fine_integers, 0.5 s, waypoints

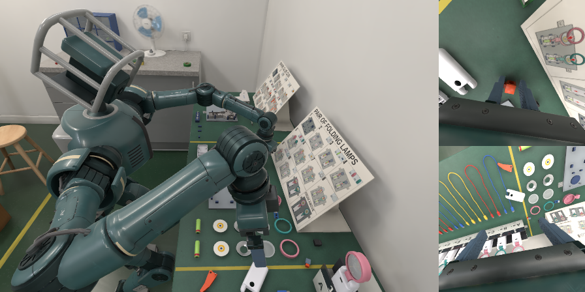R 467 -390 287, 25 -2 -97, 9 100 0, 110. L 602 127 25, 0 0 -100, 68 -73 0, 30. Base. Camera 366 -644 695, 5 79 -61, 100 -3 4
46723,-38995,28706,1357,28858,-148,11000,60209,12652,2466,29239,11458,17,3046,0,0,0

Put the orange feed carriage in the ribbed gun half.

46720,-38992,28711,1356,28858,-149,11000,60177,12686,3438,29234,11459,16,1310,-10,-7,2
